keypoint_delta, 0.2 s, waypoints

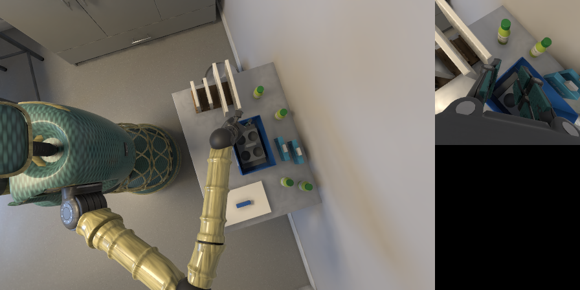R 97 976 184, 38 81 45, 76 0 -65, 35. Base. Camera 1154, -1 100 8, 100 1 0

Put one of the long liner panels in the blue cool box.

R487502530460486525477487554 B500500500
